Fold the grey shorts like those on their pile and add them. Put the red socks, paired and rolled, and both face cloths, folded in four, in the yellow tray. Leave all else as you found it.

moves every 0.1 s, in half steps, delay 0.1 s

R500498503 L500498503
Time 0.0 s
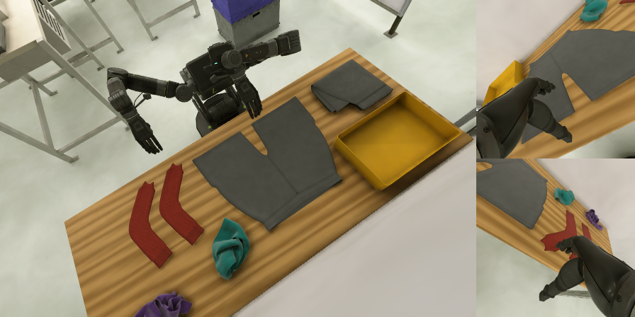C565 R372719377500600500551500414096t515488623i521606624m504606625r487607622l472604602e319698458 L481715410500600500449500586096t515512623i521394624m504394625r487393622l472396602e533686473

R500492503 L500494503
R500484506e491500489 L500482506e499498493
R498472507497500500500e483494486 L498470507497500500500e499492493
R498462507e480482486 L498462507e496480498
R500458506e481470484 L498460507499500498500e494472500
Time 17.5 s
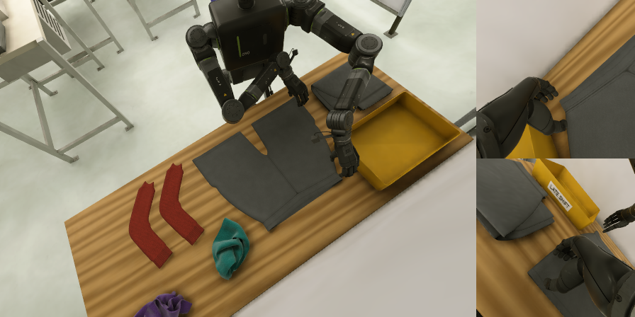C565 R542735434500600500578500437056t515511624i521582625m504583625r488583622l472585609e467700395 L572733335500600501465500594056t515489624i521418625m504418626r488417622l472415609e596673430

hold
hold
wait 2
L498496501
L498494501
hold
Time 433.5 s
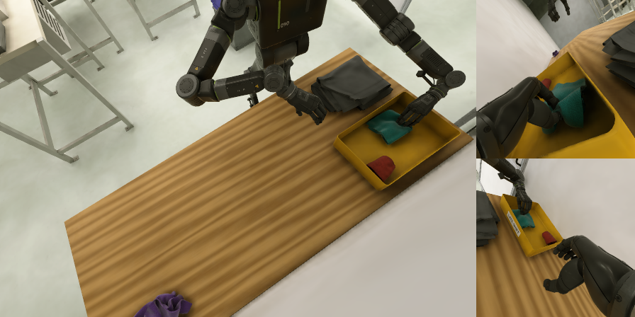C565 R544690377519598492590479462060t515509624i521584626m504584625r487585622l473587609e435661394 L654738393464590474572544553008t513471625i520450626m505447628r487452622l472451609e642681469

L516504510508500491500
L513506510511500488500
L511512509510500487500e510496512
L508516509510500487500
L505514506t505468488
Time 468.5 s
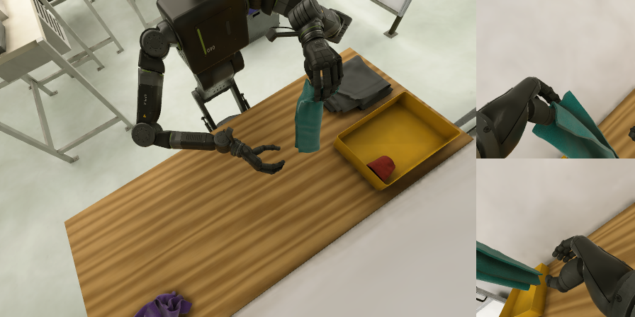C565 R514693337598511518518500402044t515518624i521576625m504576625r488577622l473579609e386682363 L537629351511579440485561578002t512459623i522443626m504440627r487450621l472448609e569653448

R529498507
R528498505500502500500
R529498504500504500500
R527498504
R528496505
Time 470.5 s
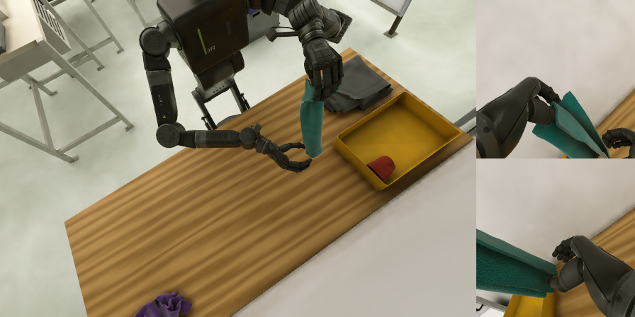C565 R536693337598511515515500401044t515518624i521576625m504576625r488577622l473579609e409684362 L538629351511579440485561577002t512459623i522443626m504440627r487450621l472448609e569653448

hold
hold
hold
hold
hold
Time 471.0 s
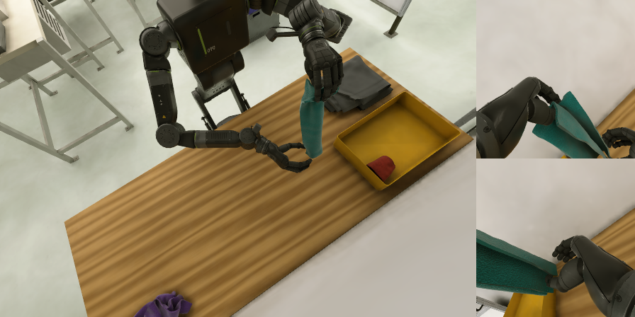C565 R536693337598511515515500401044t515518624i521576625m504576625r488577622l473579609e409684362 L538629351511579440485561577002t512459623i522443626m504440627r487450621l472448609e569653448

hold
hold
hold
hold
hold
hold
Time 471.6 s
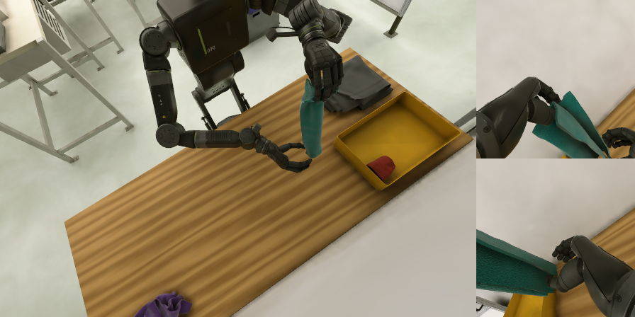C565 R536693337598511515515500401044t515518624i521576625m504576625r488577622l473579609e409684362 L538629351511579440485561577002t512459623i522443626m504440627r487450621l472448609e569653448

hold
hold
R498498501
hold
R494498502
R487496503
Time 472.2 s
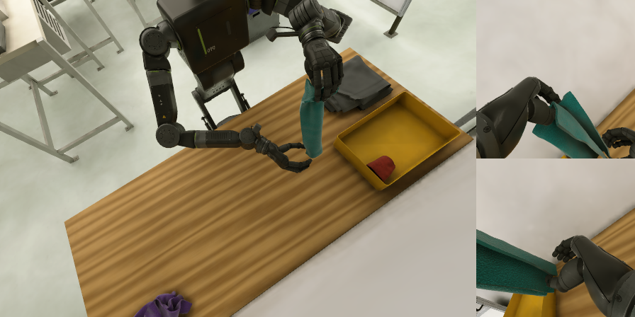C565 R536693337598511515515500401044t515518624i521576625m504576625r488577622l473579609e408684362 L538629351511579440485561577002t512459623i522443626m504440627r487450621l472448609e569653448

R481496503
R480496504
R481496503
R484496503
R484498503
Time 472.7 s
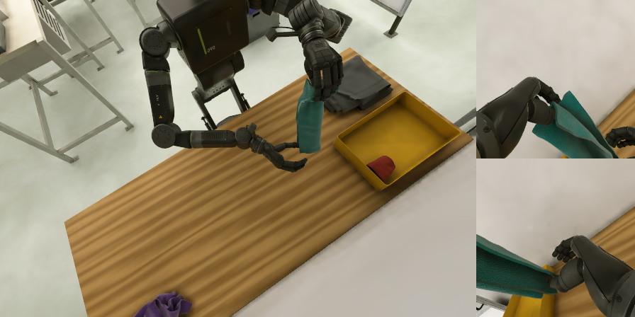C565 R531693338598511515515500401044t515518624i521576625m504576625r488577622l473579609e404684362 L537629351511579440485561577002t512459623i522443626m504440627r487450621l472448609e569653448

R483496504
R488496505
R494498502
hold
hold
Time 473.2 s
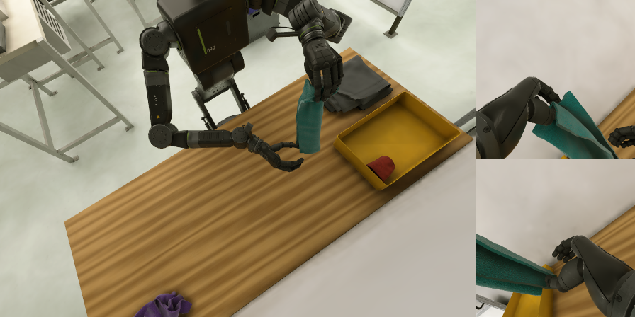C565 R529693338598511515515500401044t515518624i521576625m504576625r488577622l473579609e401683362 L538629351511579440485561577002t512459623i522443626m504440627r487450621l472448609e569653448

hold
hold
hold
hold
hold
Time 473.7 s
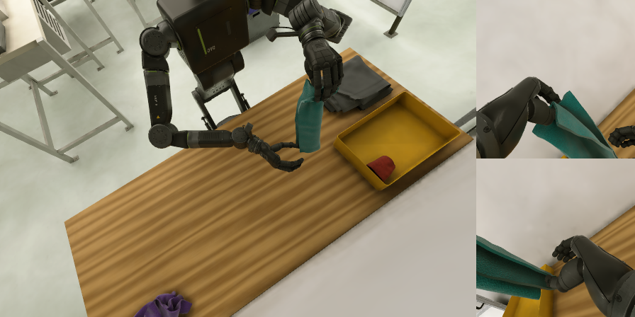C565 R529693338598511515515500401044t515518624i521576625m504576625r488577622l473579609e401683362 L538629351511579440485561577002t512459623i522443626m504440627r487450621l472448609e569653448

hold
hold
hold
hold
hold
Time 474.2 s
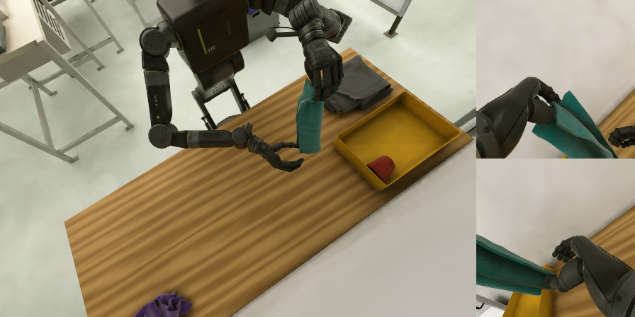C565 R529693338598511515515500401044t515518624i521576625m504576625r488577622l473579609e401683362 L538629351511579440485561577002t512459623i522443626m504440627r487450621l472448609e569653448

hold
hold
hold
hold
hold
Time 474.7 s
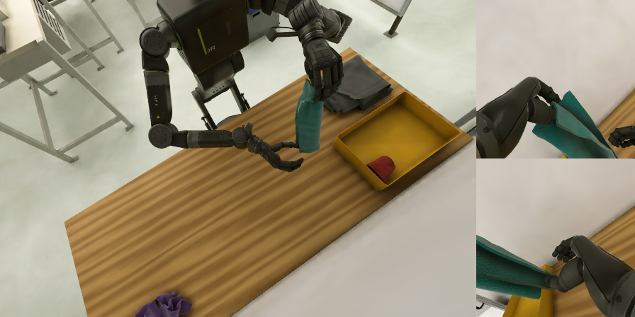C565 R529693338598511515515500401044t515518624i521576625m504576625r488577622l473579609e401683362 L538629351511579440485561577002t512459623i522443626m504440627r487450621l472448609e569653448

hold
hold
hold
hold
hold
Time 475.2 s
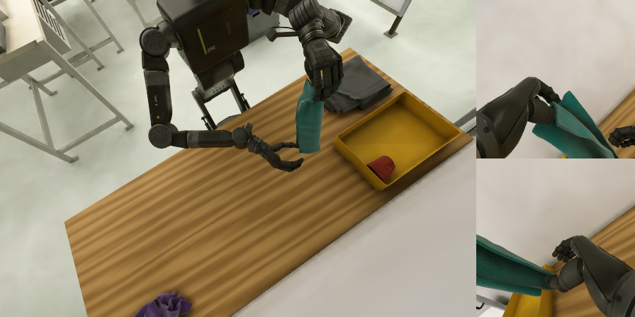C565 R529693338598511515515500401044t515518624i521576625m504576625r488577622l473579609e401683362 L538629351511579440485561577002t512459623i522443626m504440627r487450621l472448609e569653448

hold
hold
hold
hold
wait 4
L503498503507500502500
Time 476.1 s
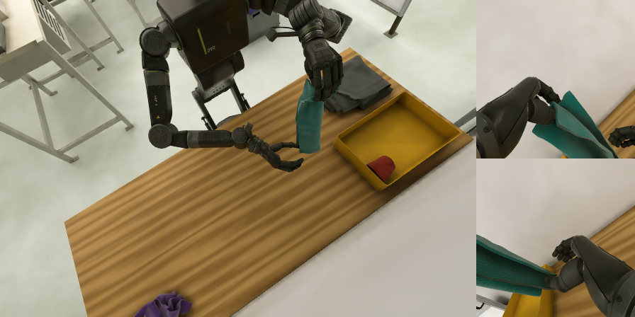C565 R529693338598511515515500401044t515518624i521576625m504576625r488577622l473579609e401683362 L538629351511579440485561577002t512459623i522443626m504440627r487450621l472448609e569653448

L505498503515500503500
L505496503518500503500
L505496503518500503500
L507496505518500503500
L507498505518500503500
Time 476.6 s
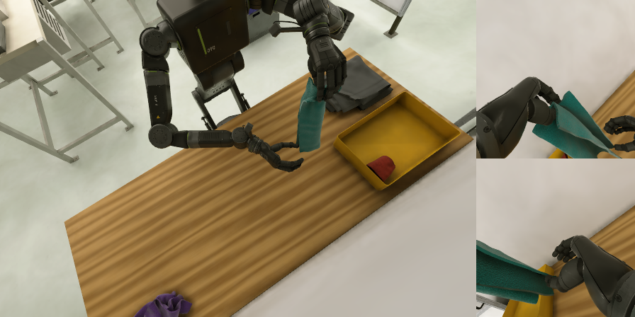C565 R529693338598511515515500401044t515518624i521576625m504576625r488577622l473579609e401683362 L539629352509588453484548586002t512459623i522444626m504441627r487450621l472448609e569647446

L507498505517500504500
L507496502517500504500
L507496502518500503500
L505498503518500503500
L507498505518500503500
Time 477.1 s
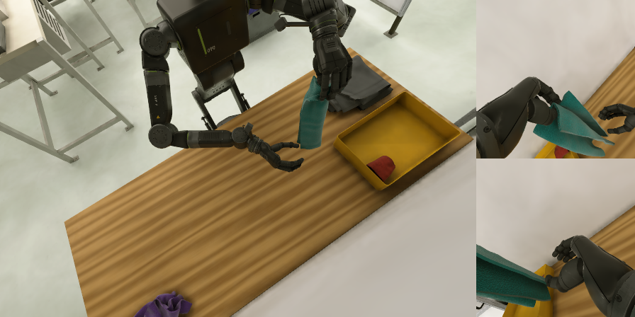C565 R529693338598511515515500401044t515518624i521576625m504576625r488577622l473579609e401683362 L541630353506595468483532593002t512460623i522444626m504441627r487450621l472448609e567642442

L507496505515500503500
L503498503510500502500r500501500
L500498503m500512495
hold
hold
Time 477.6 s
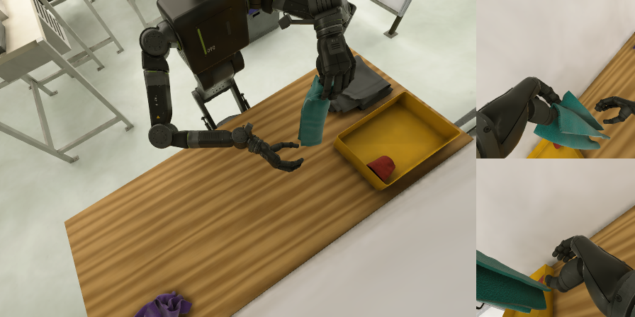C565 R529693338598511515515500401044t515518624i521576625m504576625r488577622l473579609e401683362 L542630353504597476482524595002t512460623i522444626m504441627r487451621l472448609e566639441

Li498514494l500501500
hold
hold
hold
hold
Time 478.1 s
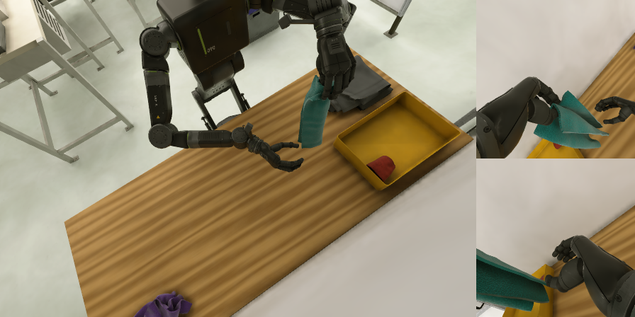C565 R529693338598511515515500401044t515518624i521576625m504576625r488577622l473579609e401683362 L542630353504597476482524595002t511460623i520444625m503441627r487451621l472449609e566639441

L500498503
hold
hold
hold
hold
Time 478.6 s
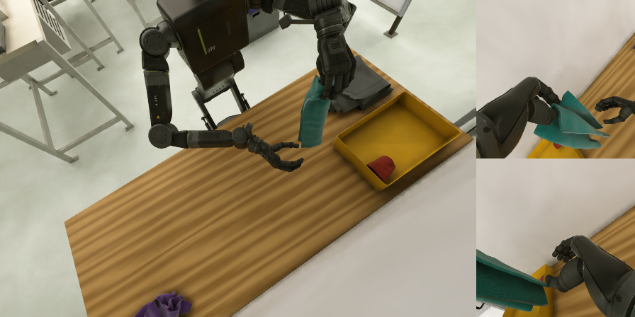C565 R529693338598511515515500401044t515518624i521576625m504576625r488577622l473579609e401683362 L543630353504597476482524595002t511460623i520444625m503441627r487451621l472449609e566639441

hold
hold
R491498505500504500500t500503500i500497500m500497500r500496500l500497500 L497496503500492500500
R482498507500506500500t500504500i500495500m500495500r500495500l500495500 L497496503500484500500
R478498511499508498500i500495500r500494500l500495500 L497498503500480500500
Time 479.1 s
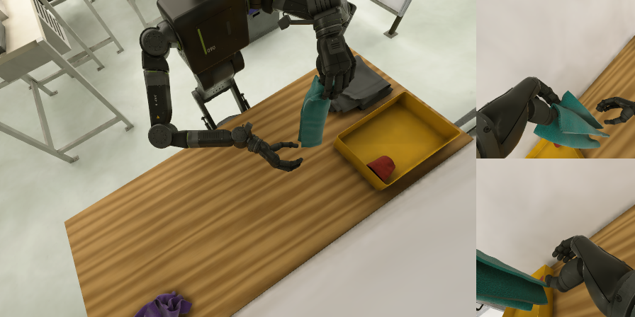C565 R527693338599511513513500401039t515520624i521574625m504573625r488574622l473576609e400684362 L543630353505597476477524594002t511460623i520444625m503441627r487451621l472449609e566638440

R479498513499508498500t500503500i500495500m500496500r500495500l500496500 L497498503502480499500
R482500516500508500500t500503500i500497500 L498498501502480499500
R485498516500510500500t500504500i500497500m500499500 L498496501500480500500
R486500517500510500500t500500501i500499500m500499500 L498498501500480500500
R488500520500512500500t500502500i500498500 L500498503500480500500
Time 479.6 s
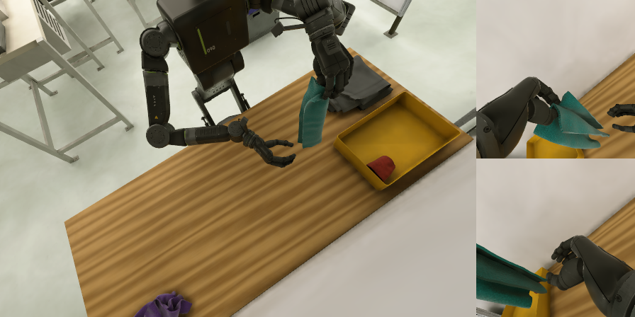C565 R523693342599511504504500400030t515524624i521568625m504570625r488569622l472572609e397686364 L542630353510597478459524588002t510460623i520444625m503441627r487451621l472449609e564636437

R493500522500514500500t499500500i500501500 L500498503500480500500
R497500524500514500500t500501500 L497498503500480500500
R502500524500512500500 L497498503500480500500
R505498525499512498500 L498496501499480498500
R508498525499512498500 L498496501499480498500
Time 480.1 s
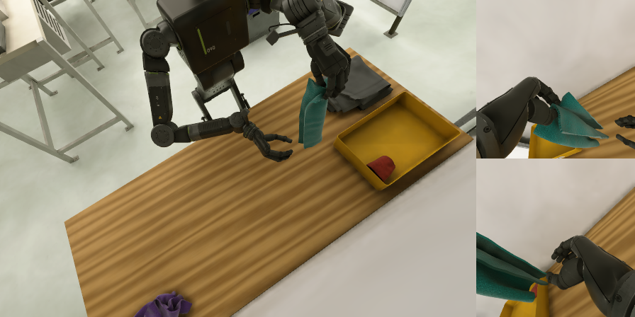C565 R522694347599511492492500400030t515525624i521569625m504569625r488569622l472572609e400691368 L542630353514597480444524579002t510460623i520445625m503441627r487451621l472449609e561634434

R508498522500510500500 L498498501500480500500
R506498513
hold
hold
hold
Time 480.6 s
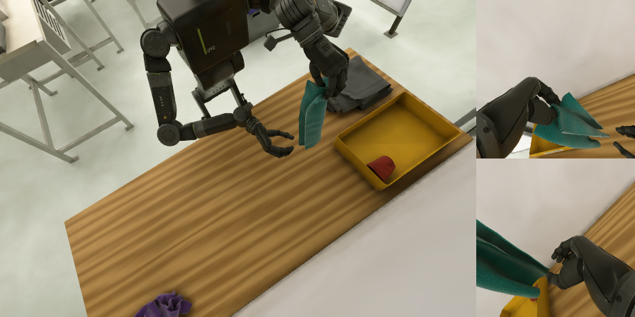C565 R523694349599511487487500401030t515525624i521569625m504569625r488569622l472572609e403693370 L542630353515597481437524574002t510460623i520445625m503441627r487451621l472449609e560633432

hold
hold
hold
R501498502
hold
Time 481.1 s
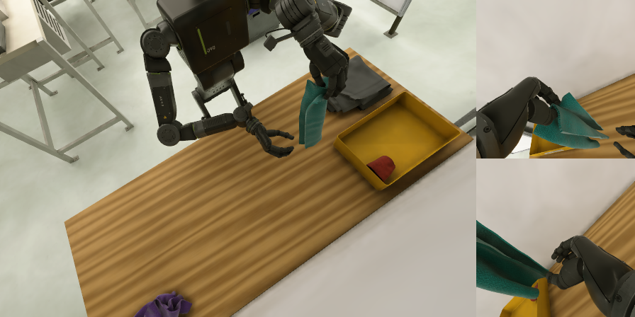C565 R524694349599511487487500401030t515525624i521569625m504569625r488569622l472572609e404693370 L542630353515597481437524574002t510460623i520445625m503441627r487451621l472449609e560633432

R500498503
hold
hold
R508498503
R516498507
R519498507
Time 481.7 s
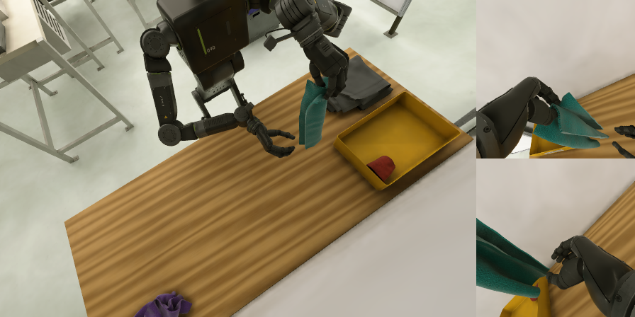C565 R526694350599511488487500401030t515525624i521569625m504569625r488569622l472572609e405694370 L542630353516597481437524574002t510460623i520445625m503441627r487451621l472449609e560633432

R519498507
R519498507
R519496507
R519496507
R519498507
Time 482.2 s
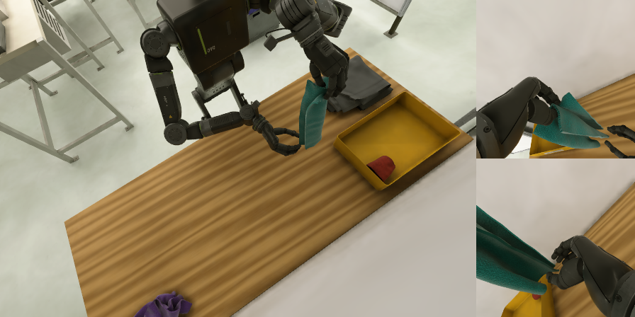C565 R532694352599511488487500401030t515525624i521569625m504569625r488569622l472572609e411695372 L543630353515597481437524574002t510460623i520445625m503441627r487451621l472449609e560633432

R519498507
R518498506
hold
R503498503
hold
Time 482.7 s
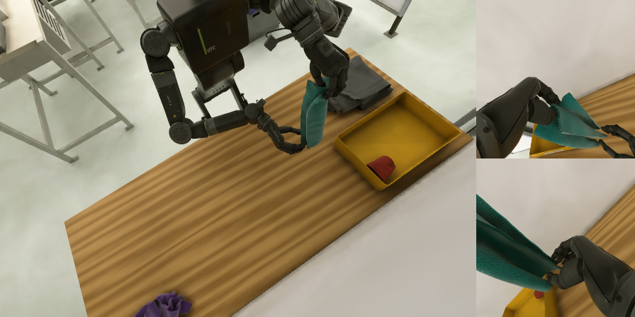C565 R535694352599511488487500401030t515525624i521569625m504569625r488569622l472572609e415695373 L543630353515597481437524574002t510460623i520445625m503441627r487451621l472449609e560633432

hold
hold
hold
hold
hold
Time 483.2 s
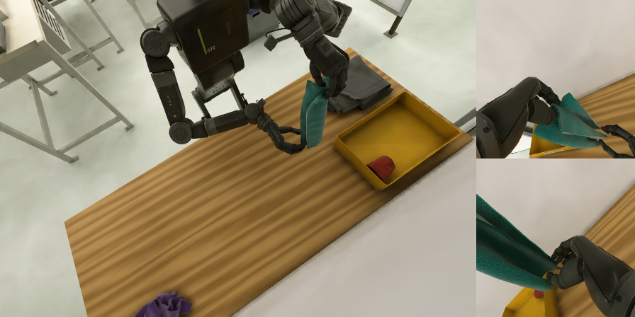C565 R535694352599511488487500401030t515525624i521569625m504569625r488569622l472572609e415695373 L543630353515597481437524574002t510460623i520445625m503441627r487451621l472449609e560633432

hold
hold
R497498500t500503500i500497500m500498500r500496500l500497500
R497498497t500505500i500495500m500495500r500494500l500495500
Rt500505500i500495500r500494500l500495500
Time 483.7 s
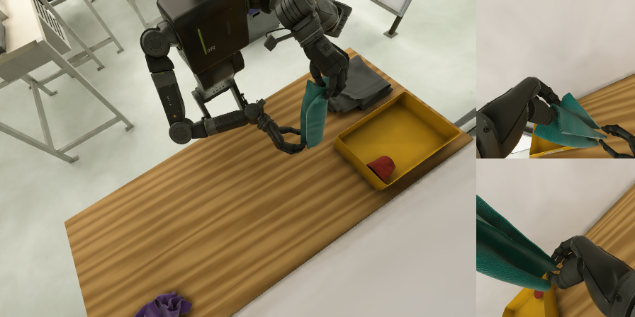C565 R535694352599511487487500401023t515528624i521566625m504566625r488565622l472569609e415695372 L543630353515597481437524574002t510460623i520445625m503441627r487451621l472449609e560633432

R499498498t500505500i500495500m500495500r500494500l500495500
Rt500504500i500495500m500495500r500494500l500495500
Rt500504500i500495500m500495500r500494500l500495500
Rt500504500i500495500m500495500r500494500l500495500
Rt500505500i500495500m500495500r500494499l500495500
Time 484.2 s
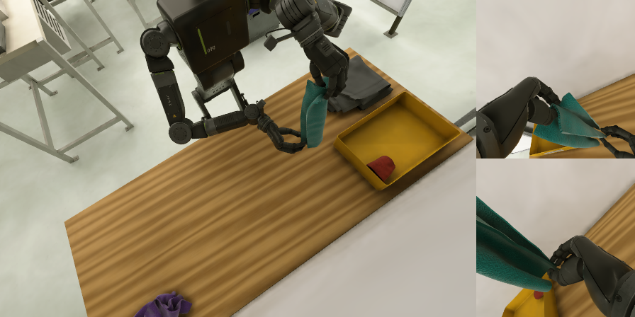C565 R535694352599511487487500401011t515534624i521559626m504559625r488557622l472562609e415695372 L543630353515597481437524574002t510460623i520445625m503441627r487451621l472449609e560633432

Rt500505500i500494500m500495500r500494499l500495500
Rt499505500i500494500m500495500r500494500l500495500
Rt499505500i500494500m500495500l500495500
Rt500506500i500493499m500495500r500496500l500495500
Rt500508499i500493498m500494499l501494500
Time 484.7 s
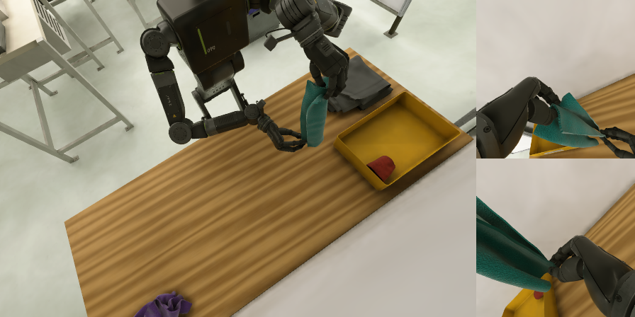C565 R535694352599511487487500401001t515537626i521553627m504553626r488549622l472554609e415695372 L543630353515597481437524574002t510460623i520445625m503441627r487451621l472449609e560633432

Rt500504499m500493499l501495500
Rt500514495i499491497m500496498r500499500
Rt501524491i498486495m501494497
Rt503533486i498482492m501493495
hold
hold
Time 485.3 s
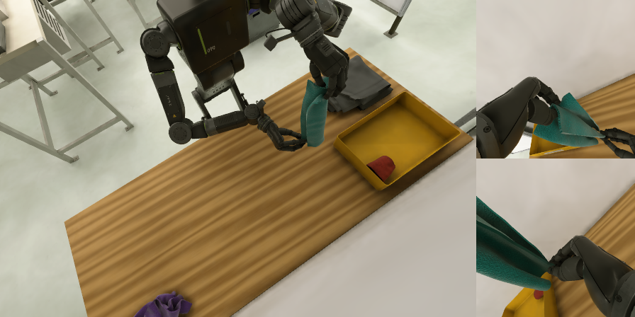C565 R535694352599511487487500401000t515538626i519552626m504551626r488547622l473549609e415695372 L543630353515597481437524574002t510460623i520445625m503441627r487451621l472449609e560633432

hold
hold
hold
hold
hold
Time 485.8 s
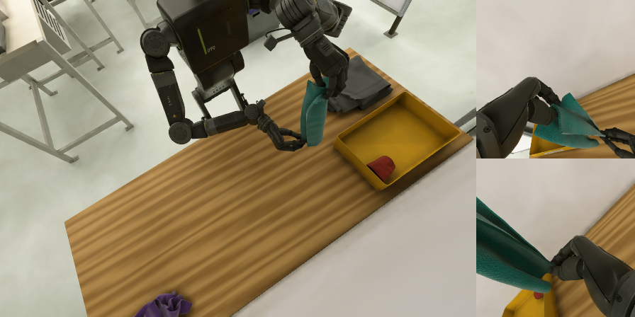C565 R535694352599511487487500401000t514539625i518552626m504551626r488547622l473549609e415695372 L543630353515597481437524574002t510460623i520445625m503441627r487451621l472449609e560633432

hold
hold
hold
hold
hold
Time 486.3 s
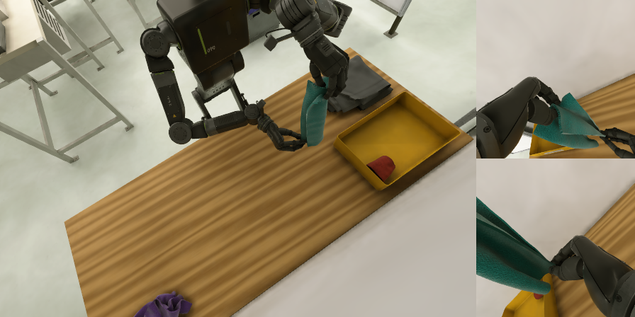C565 R535694352599511487487500401000t514539625i518552626m504551626r488547622l473549609e415695372 L543630353515597481437524574002t510460623i520445625m503441627r487451621l472449609e560633432

hold
hold
hold
hold
hold
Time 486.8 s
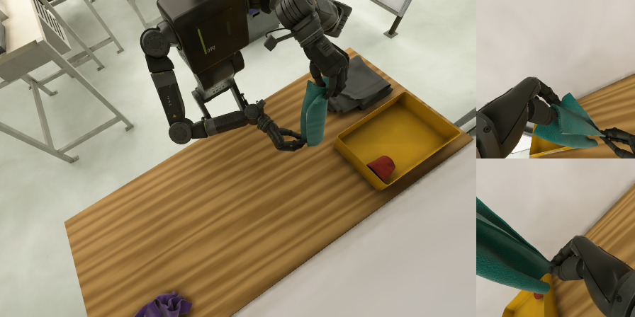C565 R535694352599511487487500401000t514539625i518552626m504551626r488547622l473549609e415695372 L543630353515597481437524574002t510460623i520445625m503441627r487451621l472449609e560633432

hold
hold
hold
hold
hold
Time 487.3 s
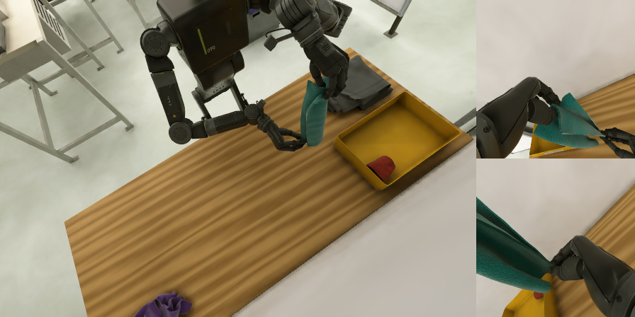C565 R535694352599511487487500401000t514539625i518552626m504551626r488547622l473549609e415695372 L543630353515597481437524574002t510460623i520445625m503441627r487451621l472449609e560633432

hold
hold
hold
hold
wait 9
R489494493494492500500 L506500508498504501500e513498515
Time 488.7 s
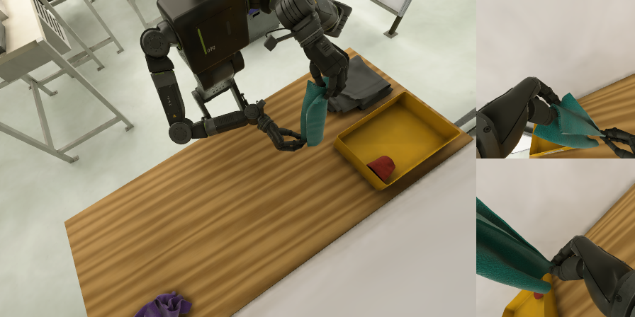C565 R535694352599511487487500401000t514539625i518552626m504551626r488547622l473549609e415695372 L543630353515597481437524574002t510460623i520445625m503441627r487451621l472449609e560633432

R478490487489482499500 L514500514496508501500e522506526
R474488482486480499500 L517502517494512502500
R476488484486480499500 L517506517494512502500
R477484483486478499500 L517504517494512502500
R477482483486478499500 L516504515494512502500
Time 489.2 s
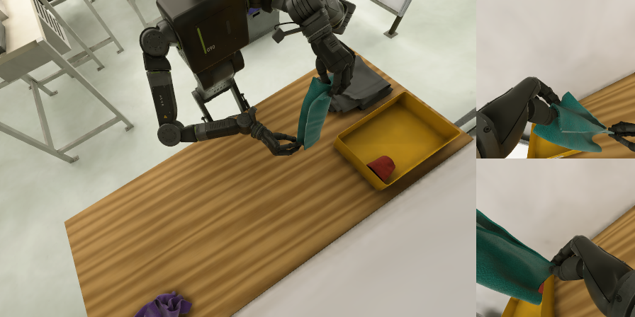C565 R529691348599510504505488401000t514539625i518552626m504551626r488547622l473549609e404689367 L547631357512596475444527579002t510460623i520445625m503441627r487451621l472449609e566637440

R476482484486478499500 L516504515494512502500
R478482487486478499500 L514508514496512501500
R480482486486478499500 L514508514494512502500
R481480484486478499500e475492492 L516510513494512502500
R480480486486478499500e479504503 L514510514494512502500
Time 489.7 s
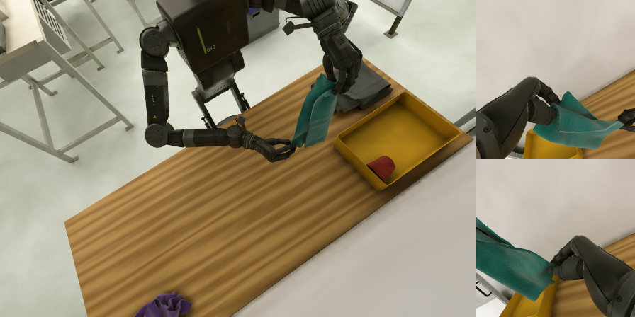C565 R524687344597511523525475406000t514539625i518552626m504551626r488547622l473549609e395685364 L551634360507595469453530583002t510460623i520445625m503441627r487451621l472449609e571643448

R482478489486480499500e488528523 L513510512494512502500
R488480492489482499500 L510506512494510502500
R488484492489484499500e523578573 L509508511497510503500
R485486489490486501500e530564563 L508508509497510503500
R484480490487484498500e533540542 L509510508496510501500
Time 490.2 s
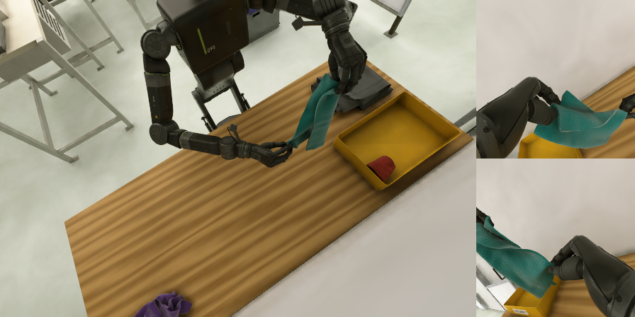C565 R520682341591514539541464416000t514539625i518552626m504551626r488547622l473549609e397698376 L555637362501594465462533586002t511460623i520444625m503441627r487451621l472449609e573648455

R484480487487482498500e530516517 L511514509496510501500
R484474487486478499500e524498498 L511514509494512502500
R485472489486478499500e521488485 L509514511494512502500
R487472490486480499500 L509514511494512502500
R485474492486484499500 L509514511494512505500
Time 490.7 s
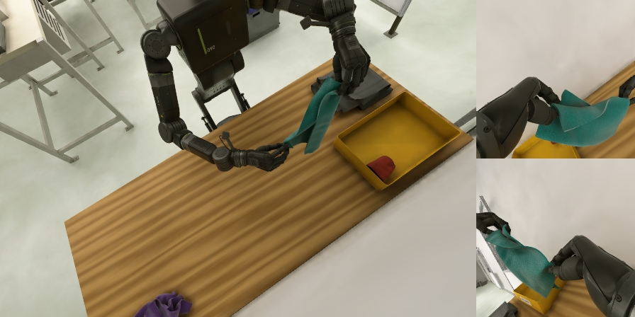C565 R516677338583520553555454431000t515539625i518552626m504551625r488547622l473549609e403698376 L558641364495592460471537588002t511460623i520444625m503441627r487451621l472449609e575653463

R485472492482492500500 L508516509494510508500
R486472493480500501500 L508516509493508511500
R486472496480502501500 L506516508493508514500
R486472496480502501500 L506516508493508514500
R489472496480504501500 L505518506493510514500
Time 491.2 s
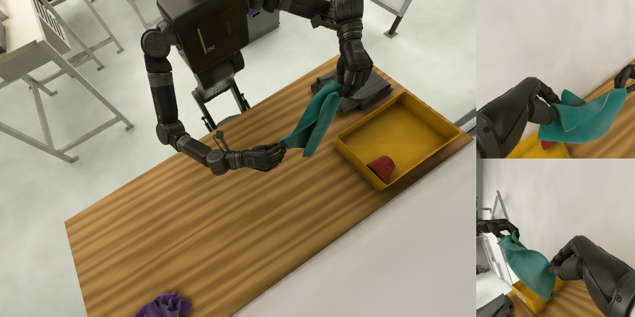C565 R512671336582529550556444440000t515539625i518552626m504551625r488547622l473549609e401694372 L559646366483588456473539588002t511460623i520444625m503441627r487451621l472449609e576659470

R489472496481504503500 L505518506495510515500
R489470496481504503500 L505518506495508515500
R490470498480502501500 L505518506493508514500
R492470499479502503500 L504520505493508514500
R492470499480504501500 L503518503493508514500
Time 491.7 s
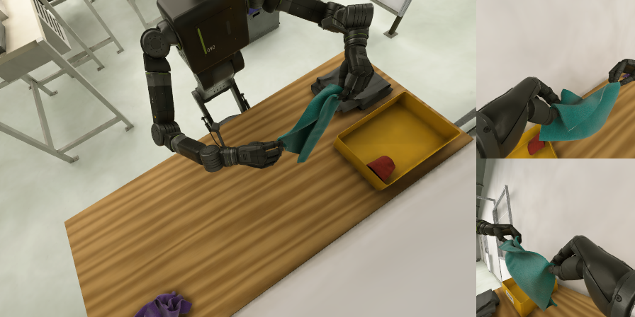C565 R510664335582539541556435449000t515539625i518552626m504551625r488547622l473549609e398690368 L561651367467582453475540588002t511459623i520444625m503441627r487451621l472449609e575665476

R493470498480504501500 L500520503493508514500
R494468500480504501500 L500520503493508514500
R496470501480504501500 L500520503495508515500
R494470502481506503500 L498520501496508514500
R494470502484510506500 L497520500498504513500e495512507
